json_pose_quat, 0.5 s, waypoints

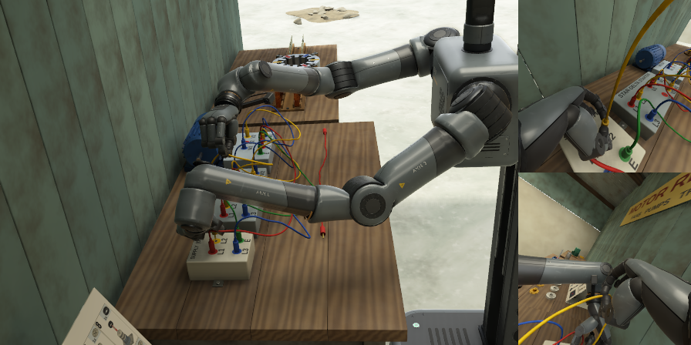R 624 264 269, 0 60 -80, 25 78 58, 0, tips 17 40 107, 24 49 108, 6 45 63, -14 43 56. L 665 275 90, -39 -52 -76, -88 46 14, 1, tips 17 -33 107, 25 -56 109, 6 -45 63, -13 -42 57. Base. Camera 361 1353 814, 15 -87 -47, -99 -12 -10
{"right": {"position": [0.624, 0.264, 0.269], "rotation": [0.039, -0.117, -0.941, -0.314], "gripper": 0.000, "thumb": [0.017, 0.040, 0.107], "index": [0.024, 0.049, 0.108], "middle": [0.006, 0.045, 0.063], "ring": [-0.014, 0.043, 0.056]}, "left": {"position": [0.665, 0.275, 0.090], "rotation": [0.321, 0.507, -0.791, 0.120], "gripper": 0.001, "thumb": [0.017, -0.033, 0.107], "index": [0.025, -0.056, 0.109], "middle": [0.006, -0.045, 0.063], "ring": [-0.013, -0.042, 0.057]}, "base": [0.000, 0.000, 0.000]}

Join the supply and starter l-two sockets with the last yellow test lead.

{"right": {"position": [0.624, 0.250, 0.245], "rotation": [0.043, -0.118, -0.940, -0.316], "thumb": [0.018, 0.048, 0.103], "index": [0.023, 0.042, 0.104], "ring": [-0.013, 0.043, 0.056]}, "left": {"rotation": [0.323, 0.509, -0.789, 0.120], "gripper": 0.000, "thumb": [0.018, -0.040, 0.104], "index": [0.024, -0.048, 0.104], "ring": [-0.013, -0.041, 0.058]}}
